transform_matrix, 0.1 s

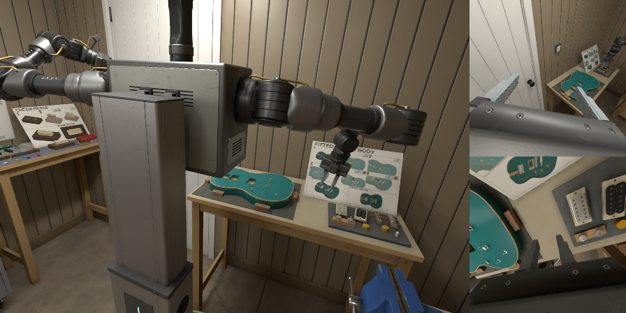R 490 -440 1003, 7 16 -98, -19 -97 -17, 34. L 346 529 1435, 75 -59 -29, -66 -71 -25, 110. Base. Camera -499 -392 1422, 88 35 -33, 39 -92 6
right matrix: 0.980 -0.186 0.072 0.490 -0.196 -0.967 0.163 -0.440 0.039 -0.174 -0.984 1.003; gripper: 0.034
left matrix: 0.061 -0.657 0.752 0.346 -0.377 -0.712 -0.592 0.529 0.924 -0.247 -0.291 1.435; gripper: 0.110
base: 0.000 0.000 0.000

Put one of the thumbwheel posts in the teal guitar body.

right matrix: 0.939 -0.344 0.029 0.457 -0.345 -0.936 0.064 -0.482 0.005 -0.070 -0.998 0.980
left matrix: 0.061 -0.656 0.752 0.346 -0.377 -0.713 -0.591 0.530 0.924 -0.247 -0.291 1.435
